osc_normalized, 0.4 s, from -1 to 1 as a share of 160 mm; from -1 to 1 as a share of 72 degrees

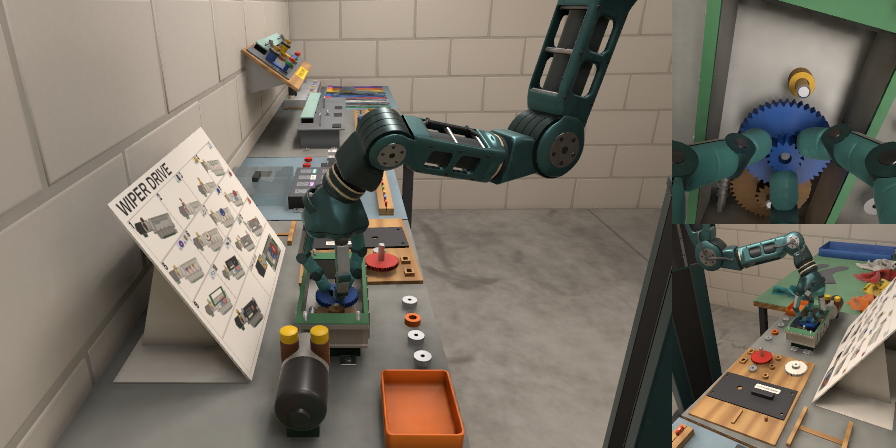R 399 236 933, 0 0 -100, -100 -10 0, 20, tips 0 -18 152, 16 9 153, -16 9 153. Base. Camera 124 873 1329, 36 -85 -39, -92 -39 -2

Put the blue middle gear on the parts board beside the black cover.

[0.000, 0.000, 0.000, 0.000, 0.000, 0.000, 0.96, 0.000, 0.020, -0.009, -0.026, -0.017, -0.017, 0.028, -0.014, -0.017, 0.000, 0.000, 0.000]
